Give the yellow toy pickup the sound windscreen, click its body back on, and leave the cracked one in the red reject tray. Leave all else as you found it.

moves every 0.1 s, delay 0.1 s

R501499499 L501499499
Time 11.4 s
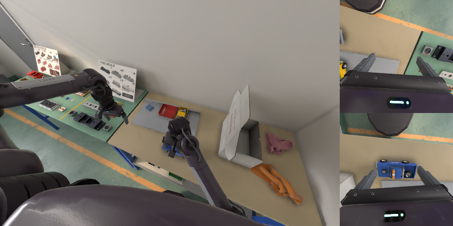C550 R508645311500600500402500521110e550623237 L421638351500600500402500521110e387542291

R501499500501500500500
R501499505504498499500
R501499514508494498500
R501498524513491497500e508498511
R499495533518487496500e512497514
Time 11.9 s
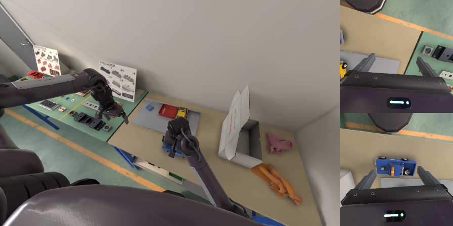C550 R508645316502600509401501515110e553623240 L421638351500600500402500521110e387542291

R495493538521482495500e517495518
R490490541523478495500e521494521
R485489539523474496500e524492522
R480490533522470497500e526489522
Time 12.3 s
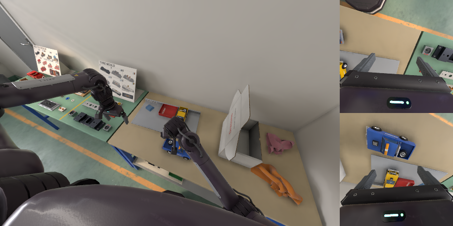C550 R506643331503593536401506492110e560621246 L421638351500600500402500521110e387542291

R477494525519467497500e528486523
R478500513514465498500e529484523
R482507500508464498500e529482522
R490513489502465497500e528480521
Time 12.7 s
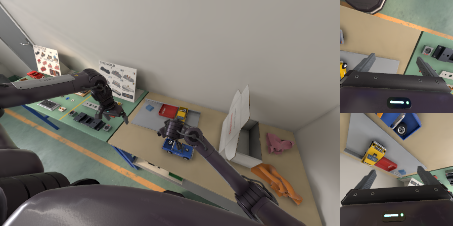C550 R496641342484580558416519450110e572615255 L421638351500600500402500521110e387542291

R500518479497467496500e527479519
R510521472492471496500e526478517
R519521469489475496500e523478515
R526518469487480495500e519479512
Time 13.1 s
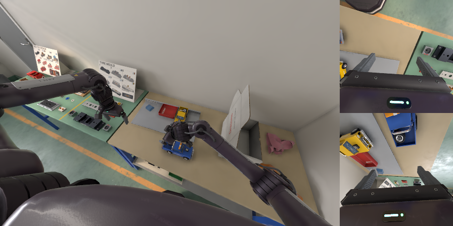C550 R495648335463583542450521416110e584606263 L421638351500600500402500521110e387542291

R529514470486484495500e516481510
R528510474487488496500e512484509 L500499498
R523506479490492496500e509488507
R517503486493495497500e505492505
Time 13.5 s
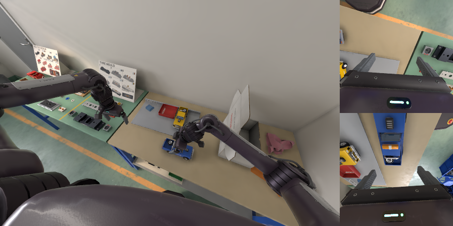C550 R506655323461591516474506404110e592598267 L421638350500600500402500521110e386542291

R509501492e501496503
hold
hold
R500499499
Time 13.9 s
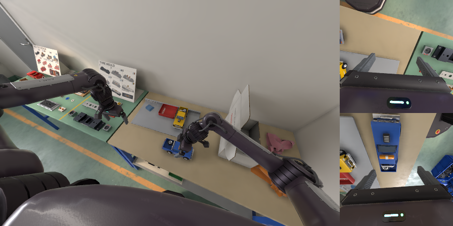C550 R511656319463593508478500402110e594596268 L421638350500600500402500521110e386542291

hold
R501499499500500500500
hold
B503505494
B510515483
B518527470
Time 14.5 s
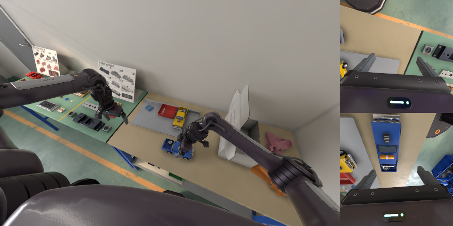C550 R511655320463593508478500402110e593596269 L421637351500600500402500521110e386542290

B524536459
B529543451
B533548446
B535550443
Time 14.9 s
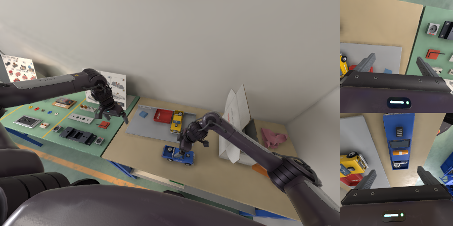C550 R511656320463593508478500402110e595596268 L421638351500600500402500521110e388542287

B535549443
B532545448
B527540454
B521531464
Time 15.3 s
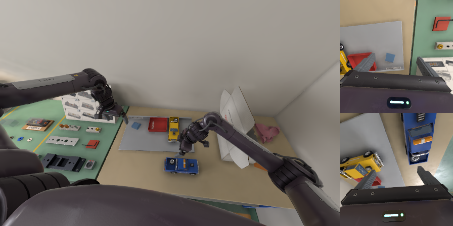C550 R512656319464593508478500402110e596596267 L422638350500600500402500521110e388542286

B514521475
B507510488
hold
hold
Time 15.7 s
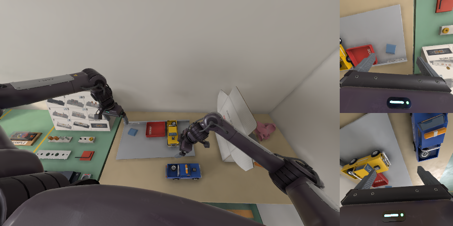C550 R512656318464593508478500402110e596596266 L422638349500600500402500521110e387541289

hold
hold
hold
hold
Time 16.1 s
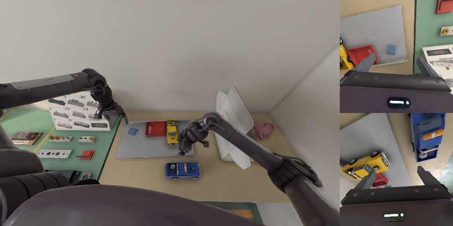C550 R511656319463593508479500402110e594596268 L421638351500600500402500521110e386542291

hold
hold
hold
L506500499500505500486
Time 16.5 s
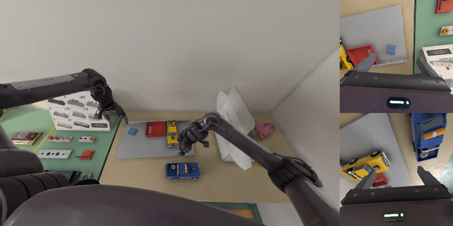C550 R511656319463593508478500402110e594596268 L421638350500600500402500521110e386542291

L512502500500511500500
L520505500500520500500
L528507499500528500500
L533507499500532500500
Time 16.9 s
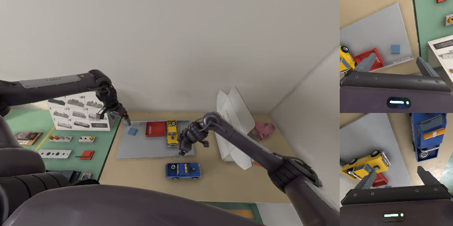C550 R511656319463593508478500402110e594596268 L428640351500600500410500543102e389541294

L534507500501533500500
L534507500501533500500
L534508499500534500500
L534508500500534500500
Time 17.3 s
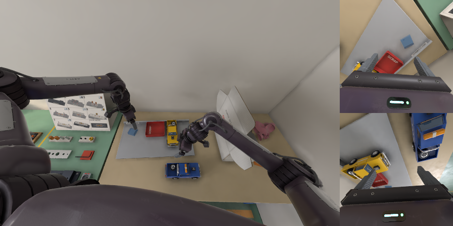C550 R511656319463593508478500402110e594596268 L442644351500600500443500582096e396541301

L534508500500533500500
L534508500500533500500
L534508500500533500500
L534508500500534499500
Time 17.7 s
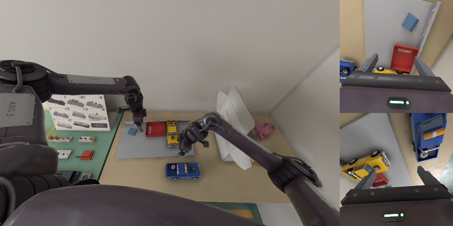C550 R511656319463593508478500402110e594596268 L459648352500600499497501600096e409541311

L533507500501534499500
L533507499501533500500
L533508500500533500500e532507513
L535508500500534500500e531507511
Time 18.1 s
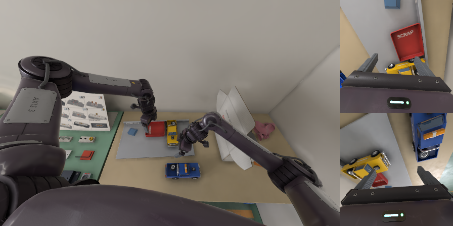C550 R511656319463593508478500402110e594596268 L471651352500600500541500591096e418541316

L534508500501534500500e535506510
L533507500501533500500e534501508
L533507500500533500500e535503507
L533508500500533500500e533512505
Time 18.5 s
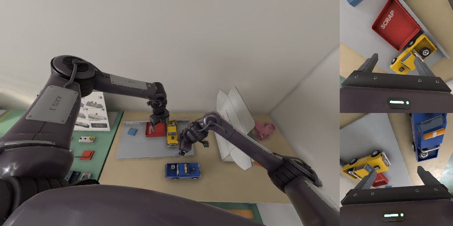C550 R511656319463593508478500402110e593596268 L486655353500600500581500558096e432543320

L532508500500532499500e531512503
L527507499500527499500e526512501
L522504500501522500500e521511501
L514503499501515500500
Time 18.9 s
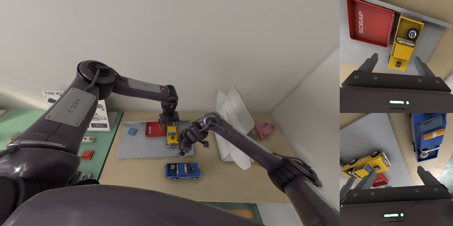C550 R510655319463593508478500402110e593596268 L499659353500600500598500517096e444547321

L508501499500509500500
hold
hold
L500499499
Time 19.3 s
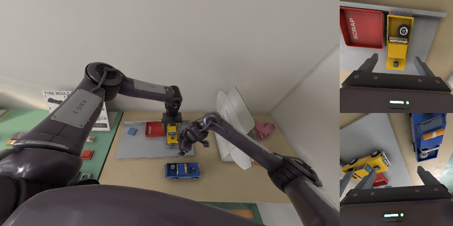C550 R510655319463593508478500402110e593596268 L502659354500600500600500505096e449548321

L500499499
hold
hold
L499499498
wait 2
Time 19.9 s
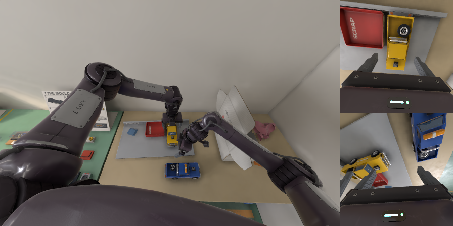C550 R511655319463593508478500402110e593596268 L502659353500600500600500506096e449548321

hold
L500506499500501500488
L501514500
L501522500
L501528500501500499500
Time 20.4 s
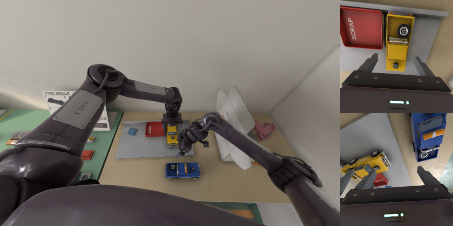C550 R511655319463593508478500402110e593596268 L503662354500600500600500505096e450550321

L500529500
L500526499
L500519498
L499511498e504516498
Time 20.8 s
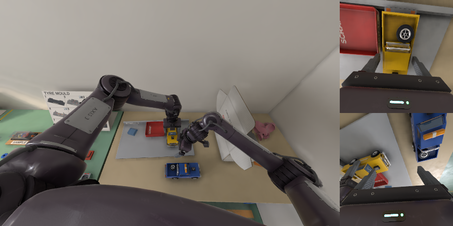C550 R511655319463593508478500402110e593596268 L503675354500600500600500505084e453559320

L499504499
L499501499
hold
L500499499500500500460
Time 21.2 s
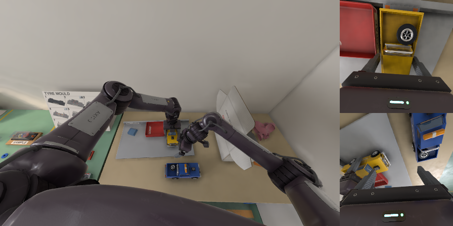C550 R511656319463593508479500402110e593596268 L503679354501600500600499505084e453563320

L500499499500500500460
L499499499500500500460
L499499498
L500499498500500500460
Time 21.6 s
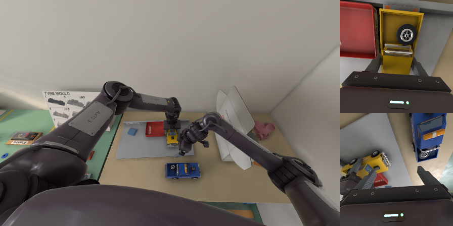C550 R510656319463593508478500402110e593596268 L503678354501600500600499505071e453563320

L500499499500500500490
L499499499500500500490
L499499498500500500490
hold
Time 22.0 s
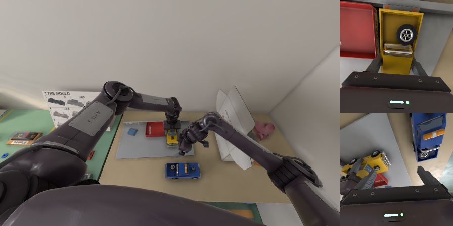C550 R511656319463593508478500402110e593596268 L503678354500600500600500505071e454563320

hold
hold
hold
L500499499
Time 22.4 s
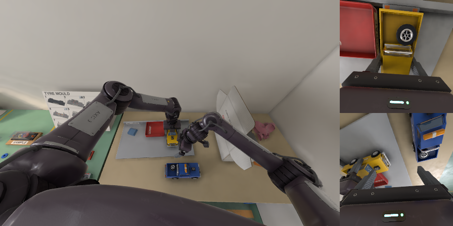C550 R510656319463593508478500402110e593596268 L503678354500600500600500505071e453563320

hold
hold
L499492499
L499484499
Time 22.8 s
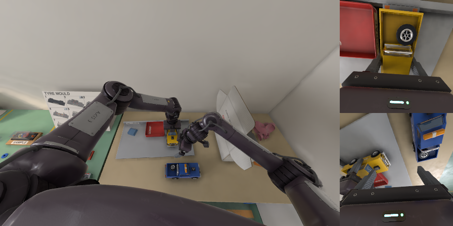C550 R511656319463593508478500402110e593596268 L503678354500600500600500505071e454563320

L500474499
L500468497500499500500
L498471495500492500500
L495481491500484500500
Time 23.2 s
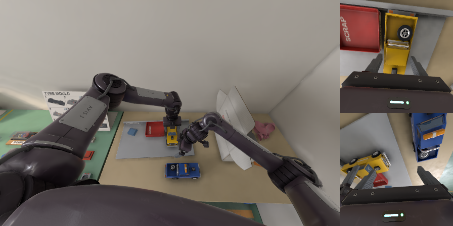C550 R510656319463593508478500402110e593596268 L503666353501600501600499510069e448555321

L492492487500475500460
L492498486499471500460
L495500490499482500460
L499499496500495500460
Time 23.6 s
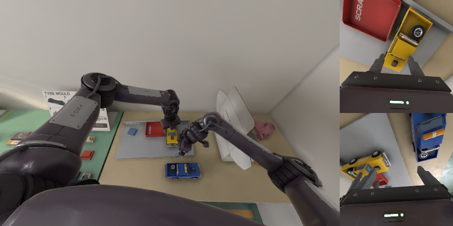C550 R511656319463593508478500402110e593596268 L500664349501600500591499542061e443556321

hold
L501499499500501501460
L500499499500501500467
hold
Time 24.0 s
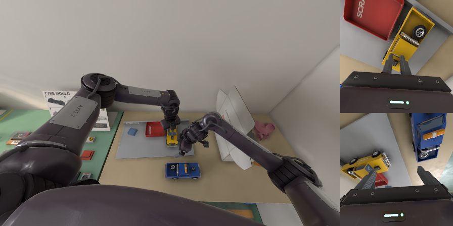C550 R510656319463593508478500402110e593596268 L500664349500600500591500542004e442556321

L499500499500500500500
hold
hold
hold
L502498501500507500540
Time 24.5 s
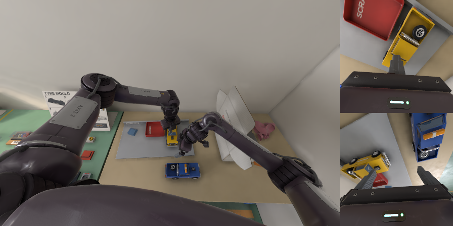C550 R511656319463593508478500402110e593596268 L500664349500600500591500542000e442556321

L503498504500515500540
L505497507500521500540
L506497508500525500540
L505497507501520500540
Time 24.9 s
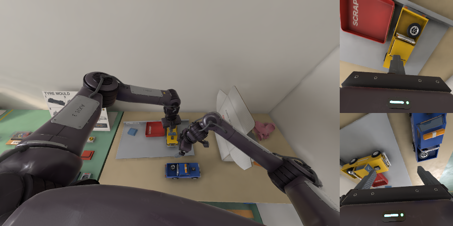C550 R511656319463593508478500402110e593596268 L502663351500600500597500524002e445555321

L503497504501513500540
L501498500500506500540
L500499499500501500538
L499500499500500500500
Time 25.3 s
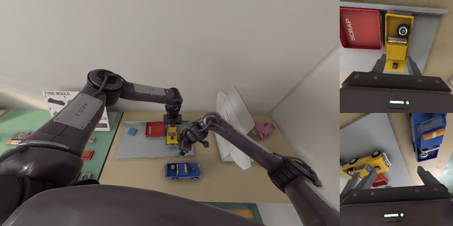C550 R510656319463593508478500402110e593596268 L503663353500600500600500502059e448553321

hold
hold
hold
L500505499
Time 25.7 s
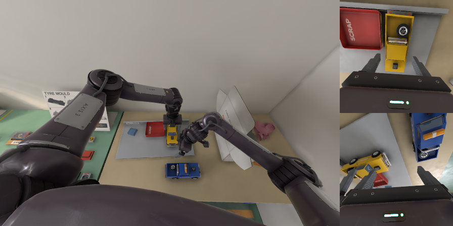C550 R511656319463593508478500402110e593596268 L503663353500600500600500502083e448553321

L500513500
L499520500
L499523500
L500525499
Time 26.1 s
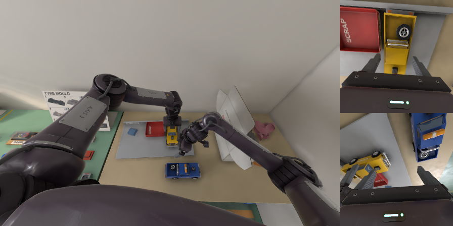C550 R511656319463593508478500402110e593596268 L503670354500600500600500502083e450557321

L500523499
L500517499
L500510499
L499504498
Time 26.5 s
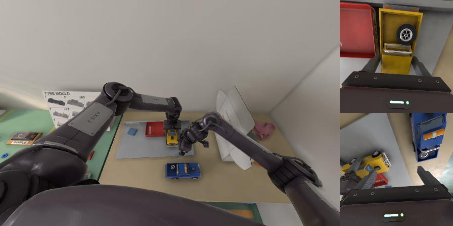C550 R510656319463593508478500402110e593596268 L503679354500600500600500502083e453564320

hold
hold
L500499499500500500460
L500499499500500500460
L499499499500500500460
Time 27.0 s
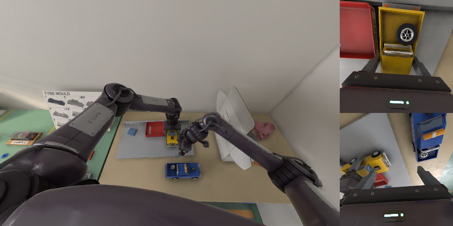C550 R511656319463593508478500402110e593596268 L503679354500600500600500502083e454565319

L499499499
hold
L500499499500500500460
L500499499500500500490
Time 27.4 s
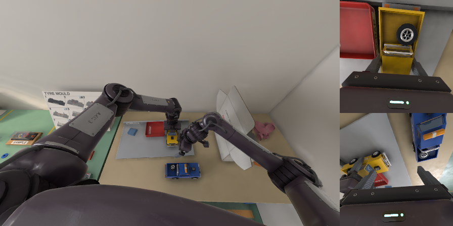C550 R511656319463593508478500402110e593596268 L503679354500600500600500502071e454565320

L500499499500500500490
L499499498500500500490
hold
L499499499
